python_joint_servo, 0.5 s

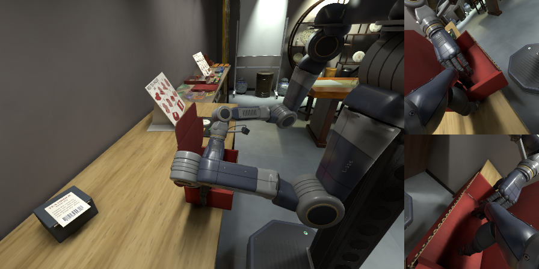R joints 8 20 -38 81 42 -74 -66, 427 30 816, 11 1 -99, -1 100 1, 89, tips 15 -5 124, 20 99 125, 4 99 125, -13 100 122, -27 99 105. L joints 20 21 -15 79 42 -101 -89, 438 160 828, 0 2 -100, 2 100 2, 36, tips 15 -23 124, 21 -71 125, 4 -76 125, -12 -72 121, -27 -73 109. Torso joints 636. Base. Camera 334 584 1317, 21 -84 -49, -97 -22 -4
right.servo_j([0.138, 0.343, -0.657, 1.415, 0.742, -1.288, -1.148])
right.gripper.move(0.089)
right.move_thumb(0.015, -0.005, 0.124)
right.move_index(0.020, 0.099, 0.125)
right.move_middle(0.004, 0.099, 0.125)
right.move_ring(-0.013, 0.100, 0.122)
right.move_little(-0.027, 0.099, 0.105)
left.servo_j([0.346, 0.371, -0.264, 1.377, 0.728, -1.765, -1.555])
left.gripper.move(0.036)
left.move_thumb(0.015, -0.023, 0.124)
left.move_index(0.021, -0.071, 0.125)
left.move_middle(0.004, -0.076, 0.125)
left.move_ring(-0.012, -0.072, 0.121)
left.move_little(-0.027, -0.073, 0.109)
torso.move(0.636)
base.move(0.000, 0.000, 0.000)

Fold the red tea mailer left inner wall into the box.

right.servo_j([0.138, 0.339, -0.659, 1.393, 0.740, -1.278, -1.161])
right.gripper.move(0.088)
right.move_thumb(0.015, -0.004, 0.125)
right.move_index(0.021, 0.099, 0.125)
right.move_middle(0.004, 0.098, 0.125)
right.move_ring(-0.013, 0.099, 0.122)
right.move_little(-0.028, 0.100, 0.105)
left.servo_j([0.372, 0.380, -0.250, 1.357, 0.742, -1.782, -1.591])
left.gripper.move(0.010)
left.move_thumb(0.015, -0.033, 0.122)
left.move_index(0.021, -0.064, 0.124)
left.move_middle(0.004, -0.069, 0.124)
left.move_little(-0.027, -0.068, 0.109)
